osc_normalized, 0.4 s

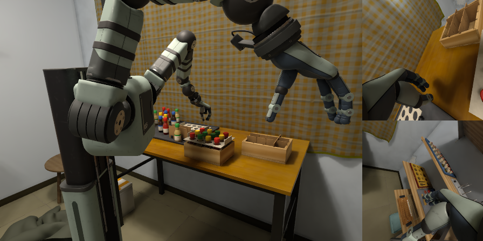R 470 -306 379, 0 0 -100, 100 0 0, 81, tips 13 -10 103, 18 89 104, 3 90 105, -11 90 102. L 320 539 148, 0 0 -100, -85 -53 -1, 13, tips 13 -27 105, 20 -52 105, 6 -53 106, -8 -34 55. Base. Camera 310 -656 472, -11 96 -27, 99 10 -4

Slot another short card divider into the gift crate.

[0.002, -0.001, -0.001, 0.000, 0.000, 0.000, -1.00, 0.000, 0.000, 0.000, 0.000, 0.000, 0.000, 0.000, 0.000, 0.000, 0.000, 0.000, 0.000, -0.516, 0.265, 0.049, -0.013, 0.001, 0.395, 0.66, 0.000, 0.000, 0.000, 0.000, 0.000, 0.000, 0.000, 0.000, 0.000, 0.000, 0.000, 0.000, 0.000, 0.000, 0.000]
